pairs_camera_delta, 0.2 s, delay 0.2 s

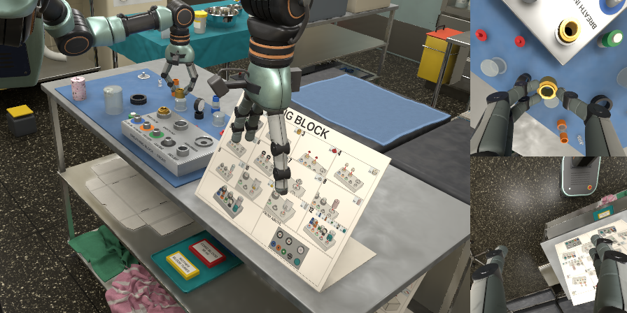R 38 0 737, -6 86 51, -34 -50 80, 126, tips 0 -75 146, 12 74 147, -12 74 147. L -175 -216 1580, -6 86 51, -99 -12 8, 22, tips 0 19 145, 12 -22 147, -12 -18 146. Base. Camera 736, 6 -86 -51

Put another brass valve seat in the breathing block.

R: position x=+0 y=+0 z=+0 rotation rx=+0.0 ry=+0.0 rz=-0.1 | L: position x=+10 y=+44 z=-84 rotation rx=-0.2 ry=+0.0 rz=+0.0 grip=-15 thumb thumb_x=+0 thumb_y=-11 thumb_z=-4 index index_x=+0 index_y=+11 index_z=-4 middle middle_x=+0 middle_y=+5 middle_z=-2 | base forward=+0 left=+0 turn_left=+0.0
